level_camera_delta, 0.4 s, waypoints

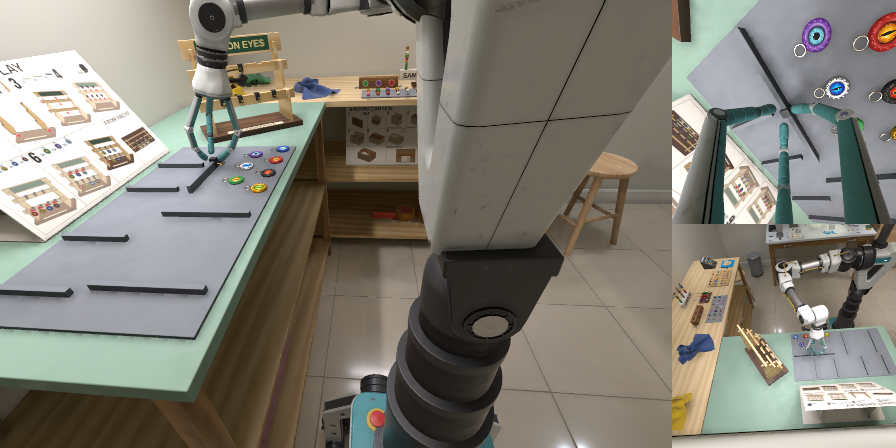R -317 281 718, -28 96 2, 40 14 -91, 27, tips 0 -20 199, 17 10 199, -17 10 199. Base. Camera 1143, -3 58 82, 100 5 0

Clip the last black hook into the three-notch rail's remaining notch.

R499510500500500500500i500500500m501499500 B500500500
